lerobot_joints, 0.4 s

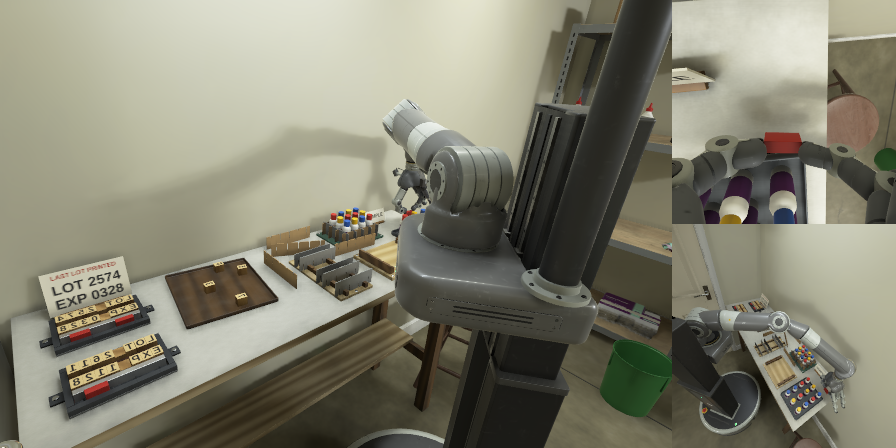R joints 68 80 -48 45 26 80 14, 120 -755 52, -4 -4 -100, -73 -68 6, 28, tips 0 -28 158, 30 115 165, 0 23 160, -30 117 164. Torso joints 861. Base. Camera 186 667 571, 15 -91 -39, -98 -18 6
{"j1.pos": 67.7, "j2.pos": 79.6, "j3.pos": -47.8, "j4.pos": 45.2, "j5.pos": 25.9, "j6.pos": 79.8, "j7.pos": 13.6, "grip.pos": 18, "thumb_x.pos": 0.0, "thumb_y.pos": -28.0, "thumb_z.pos": 157.7, "index_x.pos": 30.3, "index_y.pos": 114.9, "index_z.pos": 165.2, "middle_x.pos": 0.0, "middle_y.pos": 23.5, "middle_z.pos": 160.0, "ring_x.pos": -30.3, "ring_y.pos": 116.6, "ring_z.pos": 164.0, "t1.pos": 860.5, "forward.pos": 0.0, "left.pos": 0.0, "turn_left.pos": 0.0}

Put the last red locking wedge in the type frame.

{"j1.pos": 62.2, "j2.pos": 71.6, "j3.pos": -50.2, "j4.pos": 55.7, "j5.pos": 25.3, "j6.pos": 80.9, "j7.pos": 9.5, "grip.pos": 16, "thumb_x.pos": 0.0, "thumb_y.pos": -26.7, "thumb_z.pos": 157.2, "index_x.pos": 30.3, "index_y.pos": 114.4, "index_z.pos": 165.6, "middle_x.pos": 0.0, "middle_y.pos": 20.8, "middle_z.pos": 159.0, "ring_x.pos": -30.3, "ring_y.pos": 119.2, "ring_z.pos": 162.4, "t1.pos": 860.3, "forward.pos": -0.2, "left.pos": 0.0, "turn_left.pos": 0.0}
